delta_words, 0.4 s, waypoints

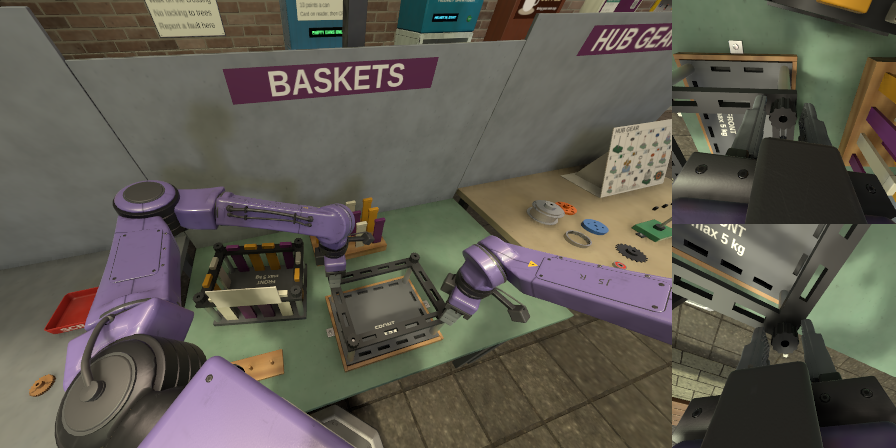R 282 545 239, 0 100 0, 59 0 81, 38. L -6 545 338, 0 100 0, -11 0 99, 38. Base. Camera 1509, 0 71 71, 100 0 0

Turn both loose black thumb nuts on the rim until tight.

R up 1 ccw 60 L near 1 ccw 57 B500500500
